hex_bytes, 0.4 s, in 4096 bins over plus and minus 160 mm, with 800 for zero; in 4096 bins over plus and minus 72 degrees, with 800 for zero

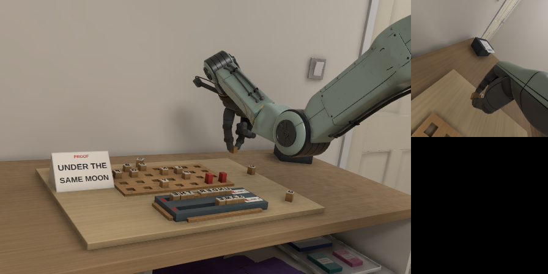R 127 299 1285, -1 100 1, 77 0 64, 4, tips 19 37 149, 22 70 150, 8 52 81, -13 49 72. Camera 398, 3 22 98, 99 -12 0

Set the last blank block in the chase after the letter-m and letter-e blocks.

5AF50F7D98037FF61EFFF8008008008008008008018017D880080A7E1
